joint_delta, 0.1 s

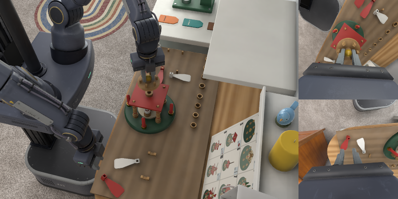R joints 27 12 8 122 -31 36 3, 371 -335 156, 14 0 -99, 0 100 0, 26. L joints -12 44 31 87 -39 73 -5, 461 -5 233, 0 0 -100, 87 49 0, 21. Torso joints 452. Base. Camera 672 -711 1106, -17 56 -81, 97 25 -3

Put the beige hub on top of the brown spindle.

L499503497508494488506494 B500500500
